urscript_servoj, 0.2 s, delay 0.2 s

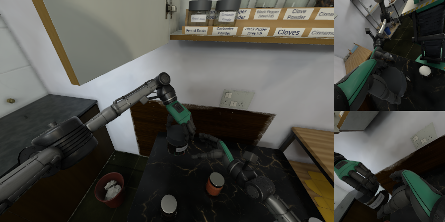R joints -22 31 -6 126 42 -19 63, 429 -130 1047, 41 87 -27, 91 -42 1, 96, tips 15 -12 123, 21 106 124, 4 106 126, -13 107 122, -28 104 102. L joints 71 7 -62 59 97 -97 -82, 463 -46 1081, 0 0 -100, 67 74 0, 85, tips 15 6 125, 21 -94 125, 4 -94 125, -13 -90 121, -28 -89 109. Torso joints 394. Base. Head 0 36. Camera 94 0 1469, 81 0 -59, 0 -100 0
servoj([-0.3885, 0.5412, -0.0977, 2.1924, 0.7371, -0.3251, 1.1041]) # right
rq_move(0) # right
set_thumb([0.015, -0.012, 0.123]) # right
set_index([0.021, 0.106, 0.124]) # right
set_middle([0.004, 0.106, 0.126]) # right
set_ring([-0.013, 0.107, 0.122]) # right
set_little([-0.028, 0.104, 0.102]) # right
servoj([1.2336, 0.1257, -1.0752, 1.0380, 1.6891, -1.6893, -1.4315]) # left
rq_move(29) # left
set_thumb([0.015, 0.006, 0.125]) # left
set_index([0.021, -0.094, 0.125]) # left
set_middle([0.004, -0.094, 0.125]) # left
set_ring([-0.013, -0.090, 0.121]) # left
set_little([-0.028, -0.089, 0.109]) # left
set_torso([0.394])
set_base([0.000, 0.000, 0.0000])
set_head([-0.0009, 0.6197])

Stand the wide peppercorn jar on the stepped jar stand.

servoj([-0.3159, 0.4308, -0.1476, 2.1648, 0.6489, -0.3991, 1.1017]) # right
set_thumb([0.015, -0.020, 0.119]) # right
set_index([0.021, 0.114, 0.120]) # right
set_middle([0.004, 0.114, 0.121]) # right
set_ring([-0.013, 0.115, 0.117]) # right
set_little([-0.027, 0.110, 0.098]) # right
servoj([1.2343, 0.1275, -1.0742, 1.0408, 1.6901, -1.6903, -1.4303]) # left
rq_move(70) # left
set_thumb([0.017, -0.039, 0.125]) # left
set_index([0.020, -0.062, 0.122]) # left
set_middle([0.004, -0.079, 0.124]) # left
set_ring([-0.012, -0.084, 0.121]) # left
set_little([-0.028, -0.089, 0.110]) # left
